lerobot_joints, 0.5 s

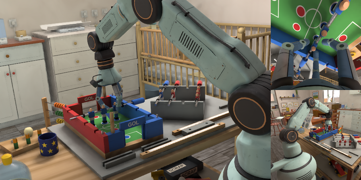R joints 76 42 73 8 68 5, 107 -568 86, -8 10 -99, 7 -99 -10, 39, tips 0 -29 147, 24 14 147, -23 14 146. Torso joints 163. Base. Camera 519 505 489, -41 -87 -29, -89 44 -7
{"j1.pos": 76.5, "j2.pos": 42.3, "j3.pos": 73.3, "j4.pos": 8.0, "j5.pos": 68.4, "j6.pos": 5.4, "grip.pos": 28, "thumb_x.pos": 0.0, "thumb_y.pos": -28.6, "thumb_z.pos": 146.8, "index_x.pos": 23.5, "index_y.pos": 13.9, "index_z.pos": 146.6, "middle_x.pos": -23.4, "middle_y.pos": 13.7, "middle_z.pos": 146.4, "t1.pos": 162.9, "forward.pos": 0.0, "left.pos": 0.0, "turn_left.pos": 0.0}

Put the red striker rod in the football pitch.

{"j1.pos": 80.5, "j2.pos": 37.6, "j3.pos": 75.5, "j4.pos": 7.7, "j5.pos": 70.4, "j6.pos": 15.1, "grip.pos": 18, "thumb_x.pos": 0.0, "thumb_y.pos": -21.6, "thumb_z.pos": 146.3, "index_x.pos": 17.8, "index_y.pos": 10.0, "index_z.pos": 146.1, "middle_x.pos": -18.0, "middle_y.pos": 10.0, "middle_z.pos": 146.0, "t1.pos": 162.9, "forward.pos": 0.0, "left.pos": 0.1, "turn_left.pos": 0.0}
